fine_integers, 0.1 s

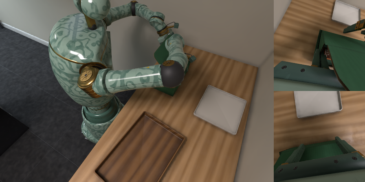R 546 -117 112, 29 -23 -93, -61 -79 1, 103. L 545 85 132, 46 -38 -80, -62 -79 1, 2. Base. Camera 237 -678 794, 5 59 -81, 99 -13 -4
54619,-11720,11197,28063,-9522,5438,10282,54514,8486,13178,26402,-9075,8680,212,0,0,0

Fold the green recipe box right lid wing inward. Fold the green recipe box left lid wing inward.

55320,-11736,8800,28088,-9580,5501,10282,54539,8440,13105,26346,-9013,8630,2212,3,3,0
